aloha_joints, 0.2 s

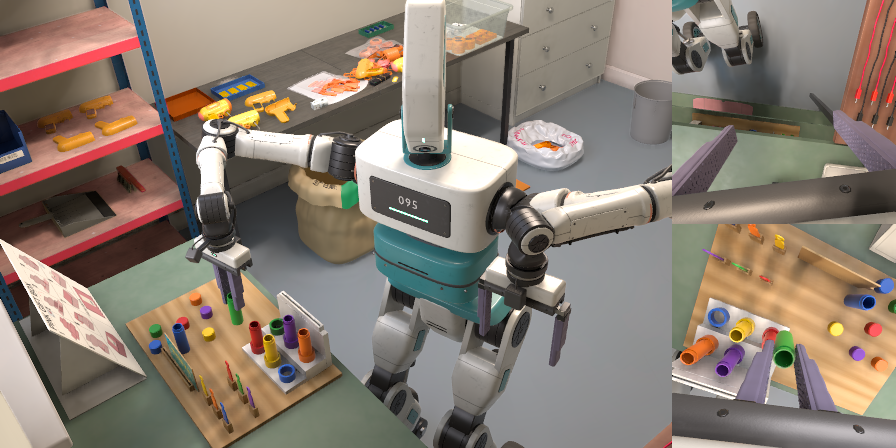R joints 112 59 -105 108 -79 90 48, 436 -292 189, 2 -1 -100, -1 -100 1, 27. L joints 9 119 14 128 -53 89 -141, 289 333 284, 0 0 -100, 0 100 0, 128. Torso joints 316. Base. Camera 1161 690 1259, -60 -53 -60, -61 79 -9
[0.152, 2.086, 0.239, 2.234, -0.927, 1.549, -2.462, 1.00, 1.956, 1.035, -1.833, 1.884, -1.380, 1.574, 0.833, 0.21, 0.316, 0.000, 0.000, 0.000]

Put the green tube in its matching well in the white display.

[0.153, 2.086, 0.239, 2.234, -0.927, 1.548, -2.462, 1.00, 1.974, 1.083, -1.809, 2.071, -1.355, 1.588, 0.976, 0.17, 0.316, 0.000, 0.000, 0.000]
